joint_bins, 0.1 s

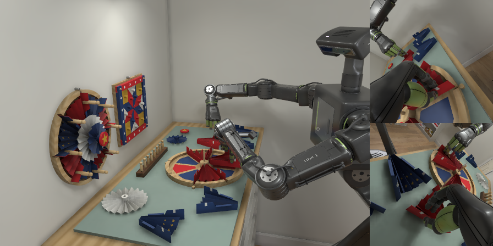R joints 82 59 -85 46 124 -98 -108, 474 -467 917, 0 0 -100, -10 99 0, 15, tips 15 31 124, 24 61 125, 7 62 126, -10 40 66, -22 39 59. L joints 62 8 -62 86 84 -72 -37, 416 -126 919, -1 -12 -99, 22 97 -12, 0, tips 15 -39 124, 23 -51 126, 7 -51 125, -10 -43 56, -22 -42 51. Torso joints 403. Base. Camera 525 1134 1511, 7 -95 -32, -100 -6 -3

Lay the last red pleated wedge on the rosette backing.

126 127 128 127 128 129 127 26 128 132 128 128 124 128 128 123 128 128 128 128 128 128 128 127 128 128 127 127 129 127 1 128 128 128 128 128 128 128 128 128 128 128 128 128 128 128 128 128 128 128
